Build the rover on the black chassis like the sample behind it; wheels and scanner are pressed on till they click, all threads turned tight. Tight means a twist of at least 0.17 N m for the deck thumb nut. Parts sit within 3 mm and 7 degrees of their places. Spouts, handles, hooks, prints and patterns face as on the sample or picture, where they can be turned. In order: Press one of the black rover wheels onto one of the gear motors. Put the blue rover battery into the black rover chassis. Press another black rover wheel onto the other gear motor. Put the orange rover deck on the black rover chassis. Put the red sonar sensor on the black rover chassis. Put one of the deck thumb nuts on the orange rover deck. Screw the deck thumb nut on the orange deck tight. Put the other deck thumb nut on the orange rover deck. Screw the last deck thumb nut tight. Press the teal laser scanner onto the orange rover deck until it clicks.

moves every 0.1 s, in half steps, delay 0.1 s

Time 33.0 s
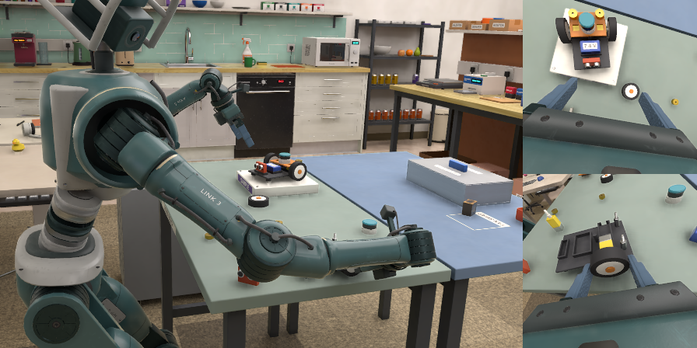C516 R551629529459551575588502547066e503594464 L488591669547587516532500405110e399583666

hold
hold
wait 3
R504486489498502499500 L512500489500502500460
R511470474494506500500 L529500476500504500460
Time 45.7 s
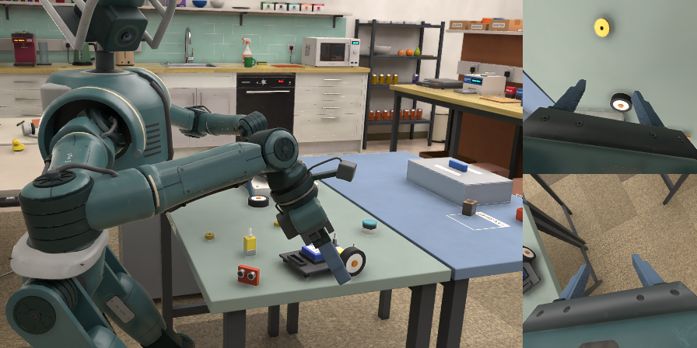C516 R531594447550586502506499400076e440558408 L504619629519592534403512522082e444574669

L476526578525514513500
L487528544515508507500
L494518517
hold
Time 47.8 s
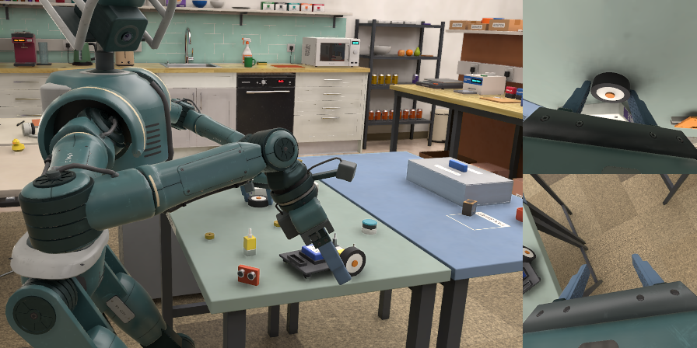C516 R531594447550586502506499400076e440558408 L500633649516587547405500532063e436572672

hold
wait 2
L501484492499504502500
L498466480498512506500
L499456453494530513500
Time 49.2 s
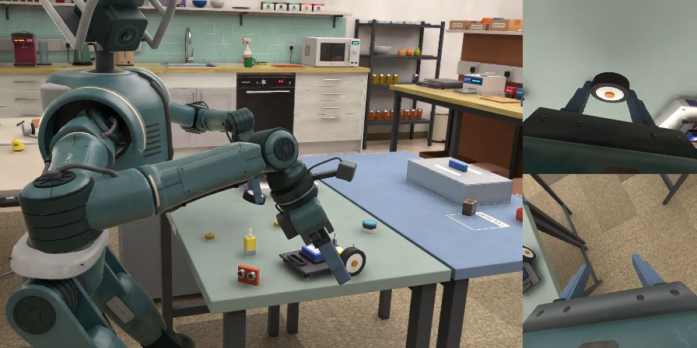C516 R531594447550586502505499400076e440558408 L498616600522598502493499600062e454575664

L493478365483594488500
L493482367483594482500
L493484371482590477500
L493492384485580476500
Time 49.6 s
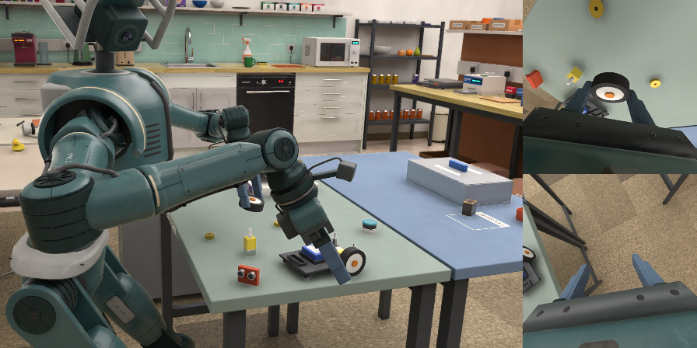C516 R531594447550586502505499400076e440558408 L496611571524594474560507580062e466580654

L495500403487566477500
L497510435489544482500
L498518463494524487500
L499514485
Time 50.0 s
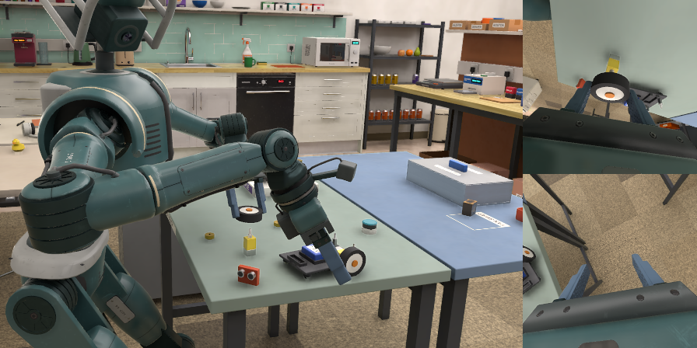C516 R531594447550586502506499400076e440558408 L495612553522587457588501547062e470585648

L501506496
L502502501500500500500
hold
L499500502
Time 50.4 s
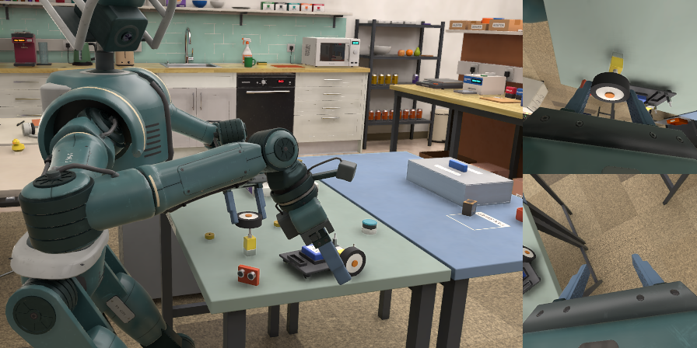C516 R531594447550586502506499400076e440558408 L495614552523587456589500545062e470585647

hold
L505506504
L509512505
L505514504
L501514503
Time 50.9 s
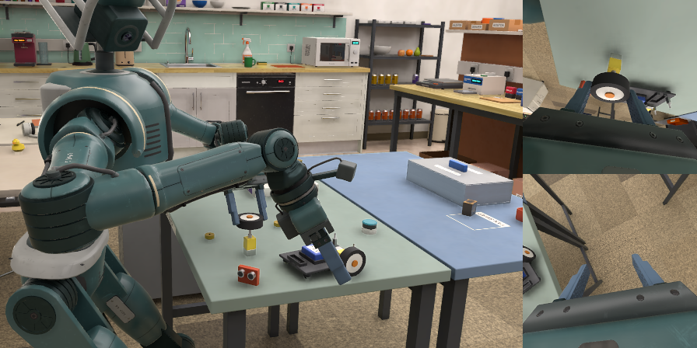C516 R531594447550586502506499400076e440558408 L496615552523587456589500545062e469586648

L500514500
L500512500
L500508500
hold
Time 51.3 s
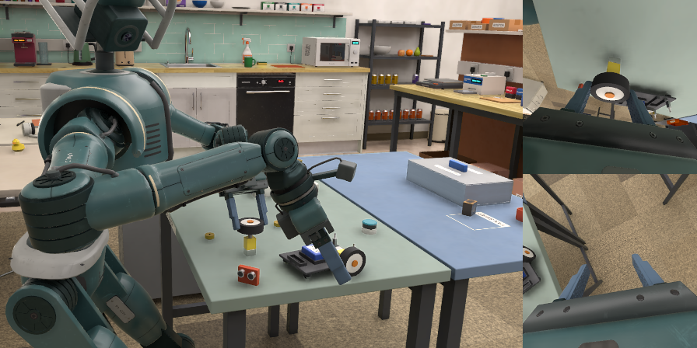C516 R531594447550586502506499400076e440558408 L496618553523587456589500545062e468587649

hold
hold
L500514500
L500530500
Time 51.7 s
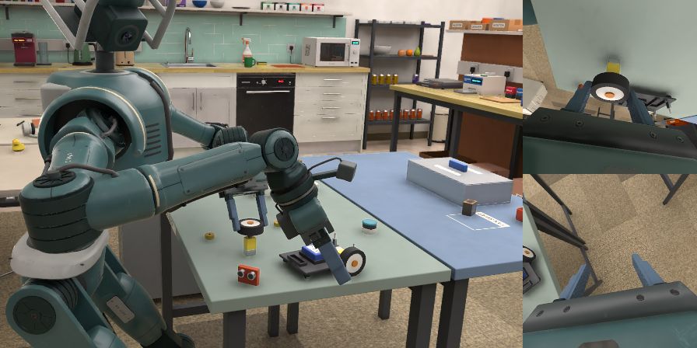C516 R531594447550586502506499400076e440558408 L496620553523587456589500545062e468587649

L500540500
L499548502
L500550500501500503500
L499548502
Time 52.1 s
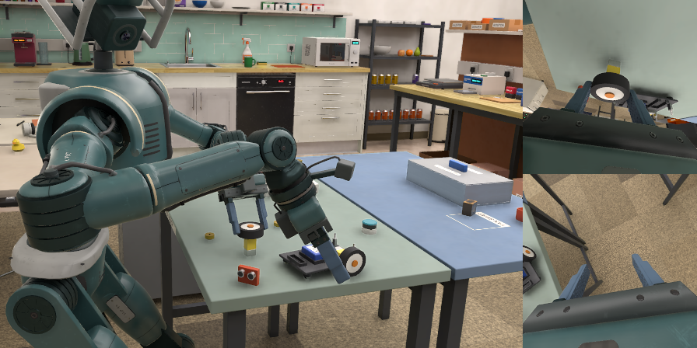C516 R531594447550586502506499400076e440558408 L496620552524585454589499545062e466588649

L499530502
L499508502
L499496502
L499486502
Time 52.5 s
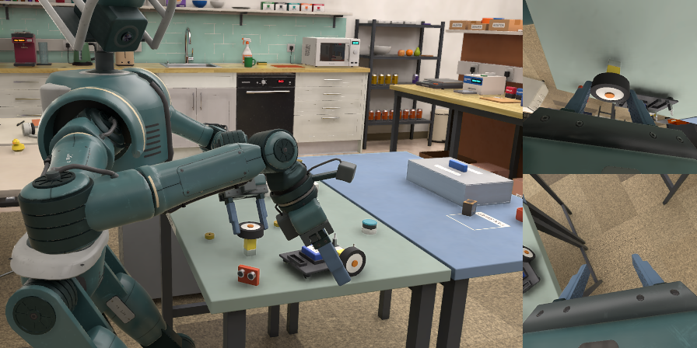C516 R531595447550587502506499400076e440558408 L496620553523586455589500545062e467588649

L500484500
hold
hold
hold
L502484501497492503500
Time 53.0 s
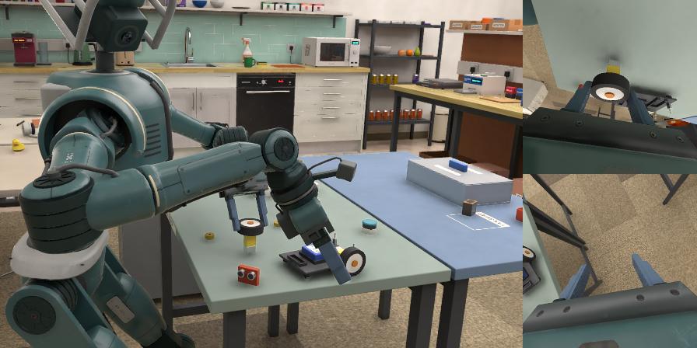C516 R531594447550586502506499400076e440558408 L496618553522587455589500545062e468586649

L508470503493482508500
L520468505485462520500
L530476506475440531500
L533484507470428538500
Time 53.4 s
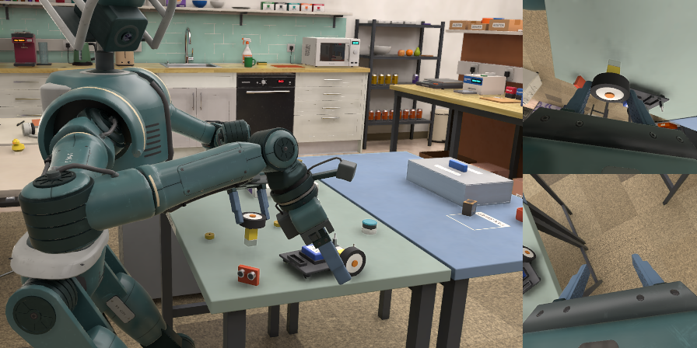C516 R531594447550586502506499400076e440558408 L499613553523585453577514562062e468586649

L537488508466422543500
L537492508466422545500
L537494508465424547500
L539496509464424549500e479528495
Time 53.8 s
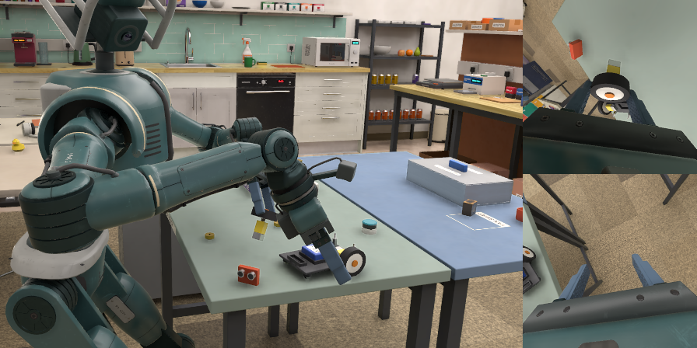C516 R531594447550586502506499400076e440558408 L507611555525580446522550584062e464590650

L539498509464424551500
L537500508463428553500
L537500508462428555500
L537502508462430557500
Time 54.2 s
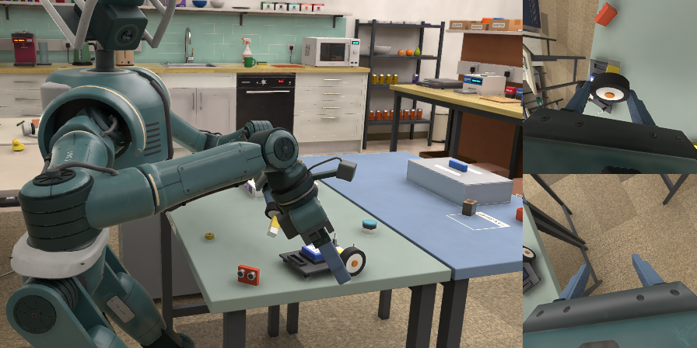C516 R531594447550586502506499400076e440558408 L515610557527574439456566561062e460596648

L537502508462432557500
L539504509461434559500
L537504508462436561500
L537508508462436563500
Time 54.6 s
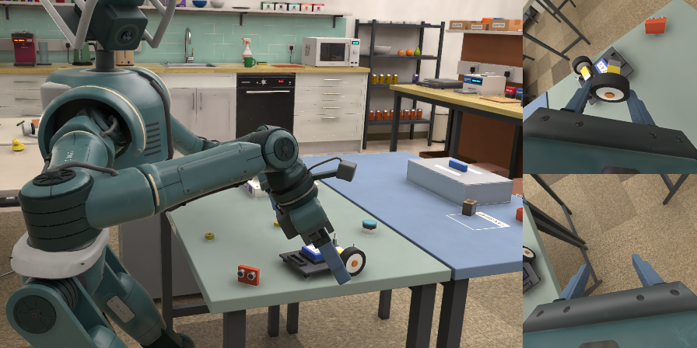C516 R531594447550586502506499400076e440558408 L523611559528568432412546509062e458601645

L537508508462438563500
L537514510462442561500
L533516509467450554500
L523524506476464540500
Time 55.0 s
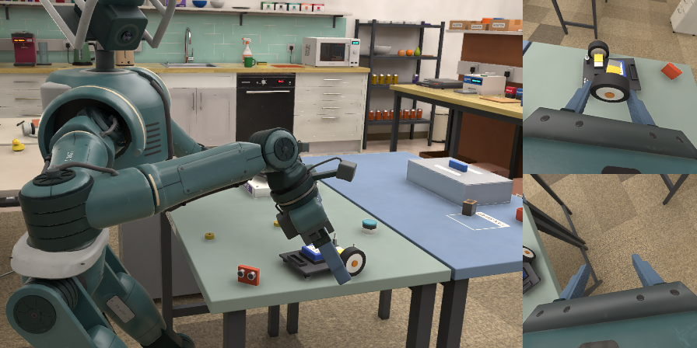C516 R531594447550586502506499400076e440558408 L531614561530561427408498461062e457605642

L512524502486480523500
L504518501492492510500
hold
hold
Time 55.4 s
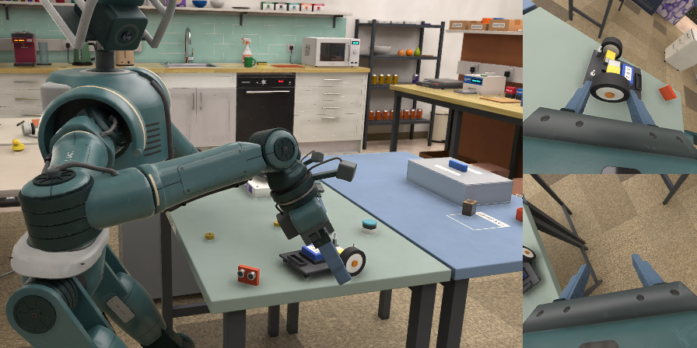C516 R531594447550586502506499400076e440558408 L534618562530558425416479450062e456607640

hold
L504506495502500501500
L507514492504498501500
L504522493504498501500
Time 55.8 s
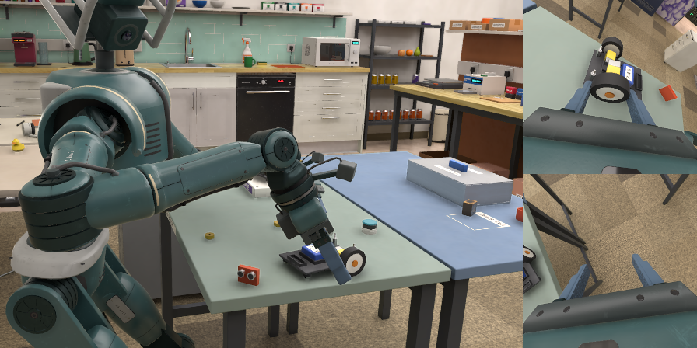C516 R531594447550586502506499400076e440558408 L534619561530559425416479450062e456607639

L503524497
L501520498
L500516500
L500514500
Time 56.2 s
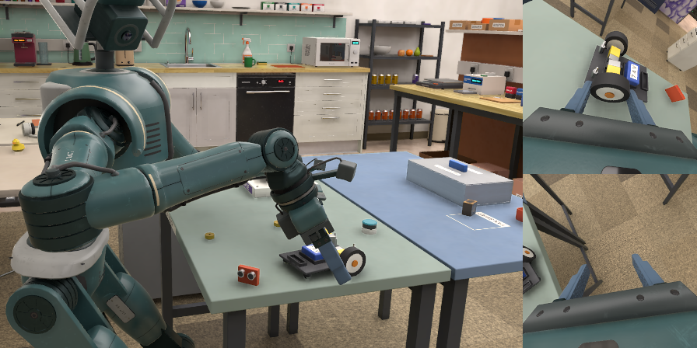C516 R531594447550586502506499400076e440558408 L535623560531560426416480449062e456608638

L500512500
L504506499
L507502498
L505502497500502487500e491510495
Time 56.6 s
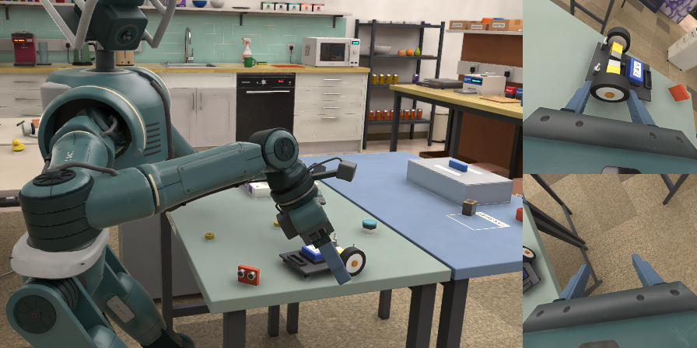C516 R531594447550586502506499400076e440558408 L535626560531560426416480449062e456609638

L502508501500502475500
L500512500500500468500
L500512500501500471500
L499512502500500481500
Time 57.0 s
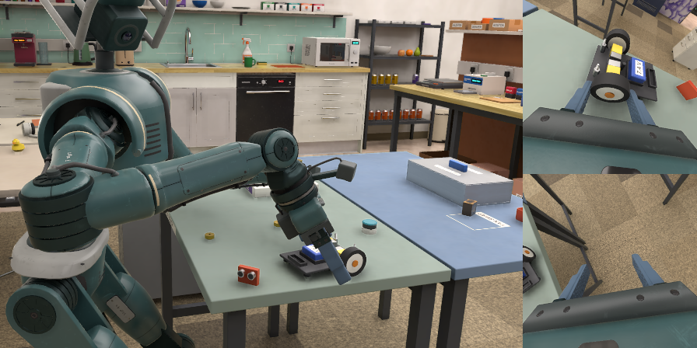C516 R531594447550586502506499400076e440558408 L536628560540554426414495450062e450612638

L497510501
L497506501
hold
L500502500
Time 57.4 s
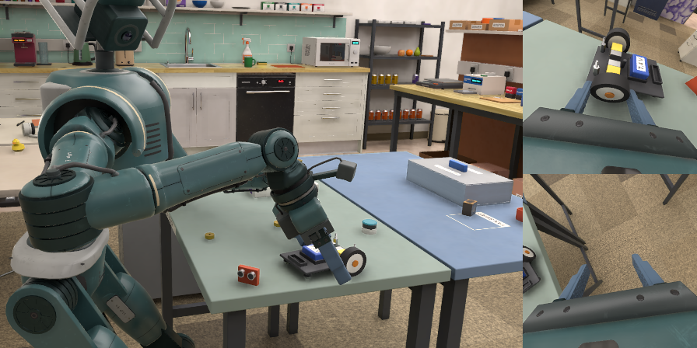C516 R531594447550586502506499400076e440558408 L535629560543552426414500450062e448613638

hold
hold
L500500500502500501514
hold
L500500500500500500500
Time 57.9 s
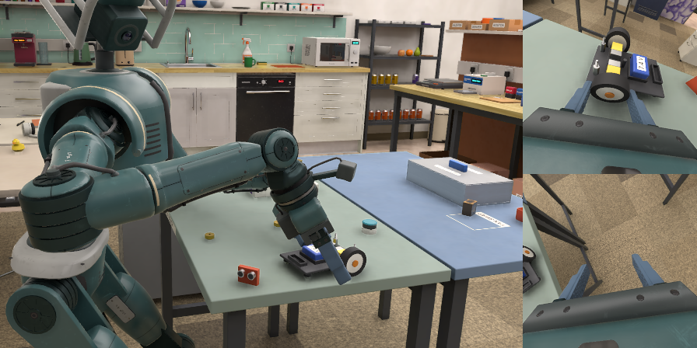C516 R531594447550586502506499400076e440558408 L536629560543552426413500450071e448612638

hold
hold
hold
L495484513502500501500
L491464533506500502500
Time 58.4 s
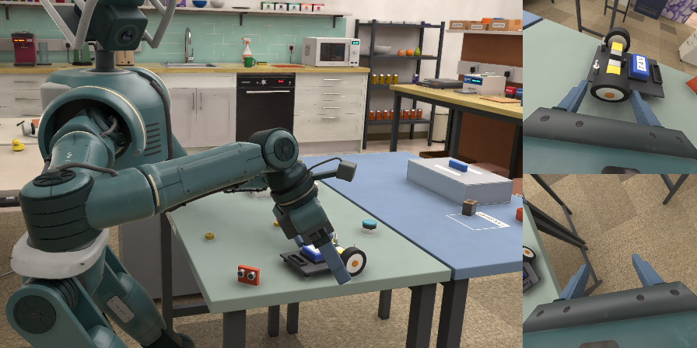C516 R531594447550586502506499400076e440558408 L535629560543552426413500450076e448612639

L496452566513498506500
L506450595521496513460
L520454615528494518460
L530462624533494522462
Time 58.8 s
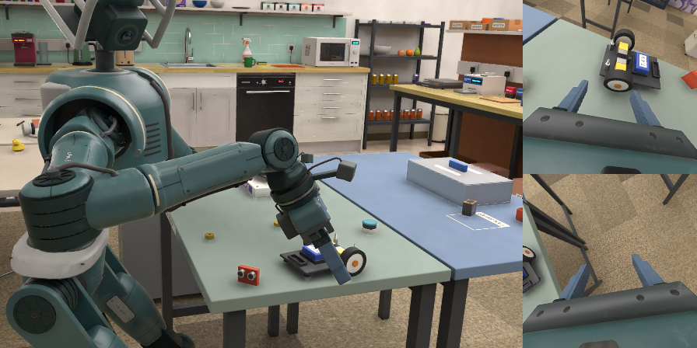C516 R531594447550586502506499400076e440558408 L536619577540563434415500448066e451601650

L533472621535494522500
L534480613533492522500
L527492583525494515500
L516502552516496510500
